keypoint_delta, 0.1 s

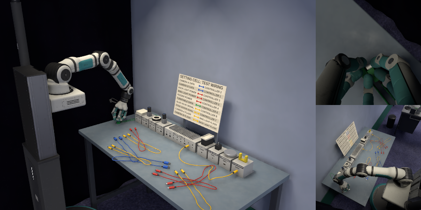R -323 896 2137, -36 91 -18, 82 40 41, 21, tips 0 -18 147, 18 -6 146, 11 15 147, -10 14 146, -17 -6 146. Base. Camera 1748, 0 34 94, 100 0 0

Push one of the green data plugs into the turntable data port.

R511483498496499499503502502t500500500i500500500m500500500r498503502l500499500 B500500500
